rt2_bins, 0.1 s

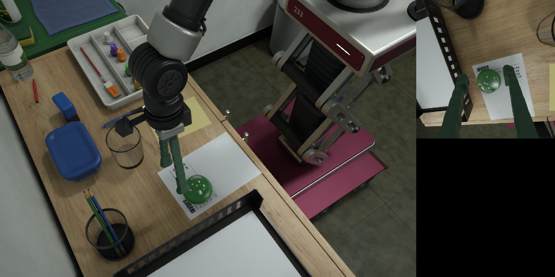R 652 147 116, 7 17 -98, -5 -98 -18, 65. Camera 785 486 799, -29 -46 -84, -84 54 0

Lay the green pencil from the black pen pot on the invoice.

0 143 121 135 138 125 125 112
